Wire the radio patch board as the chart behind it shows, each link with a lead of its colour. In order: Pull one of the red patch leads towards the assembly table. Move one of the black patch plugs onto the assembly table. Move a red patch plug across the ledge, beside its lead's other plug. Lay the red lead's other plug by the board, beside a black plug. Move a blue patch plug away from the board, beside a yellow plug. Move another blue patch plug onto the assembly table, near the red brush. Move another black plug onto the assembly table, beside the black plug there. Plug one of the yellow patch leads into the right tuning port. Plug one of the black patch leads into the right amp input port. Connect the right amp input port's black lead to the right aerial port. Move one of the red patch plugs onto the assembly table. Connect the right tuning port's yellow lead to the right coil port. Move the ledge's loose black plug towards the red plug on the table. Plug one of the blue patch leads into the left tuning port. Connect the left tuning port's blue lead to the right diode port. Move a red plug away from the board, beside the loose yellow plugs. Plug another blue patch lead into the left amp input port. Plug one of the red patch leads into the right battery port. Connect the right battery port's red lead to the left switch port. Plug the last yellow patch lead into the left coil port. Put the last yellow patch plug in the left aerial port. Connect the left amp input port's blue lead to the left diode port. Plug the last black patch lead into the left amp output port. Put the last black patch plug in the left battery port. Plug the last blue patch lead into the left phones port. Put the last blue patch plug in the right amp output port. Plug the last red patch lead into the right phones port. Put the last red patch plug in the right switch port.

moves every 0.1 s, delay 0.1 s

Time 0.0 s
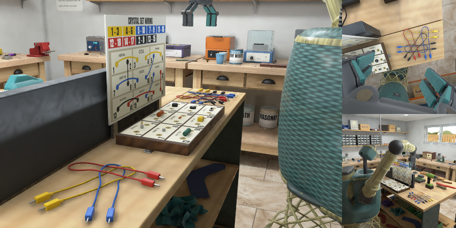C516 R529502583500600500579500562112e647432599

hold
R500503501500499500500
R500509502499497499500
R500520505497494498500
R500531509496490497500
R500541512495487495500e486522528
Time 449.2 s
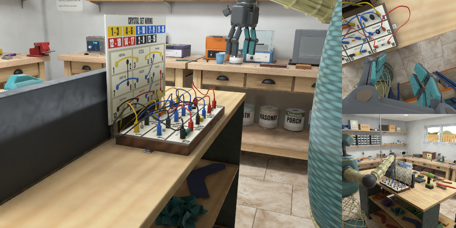C516 R561521541496600506583500556070e677499555

hold
hold
hold
hold
hold
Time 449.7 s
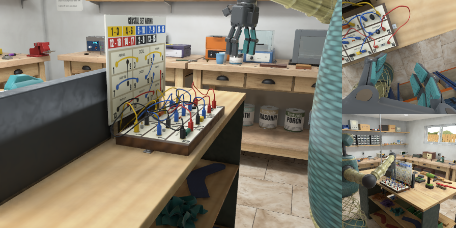C516 R561521541496600506583500556070e677499555

done
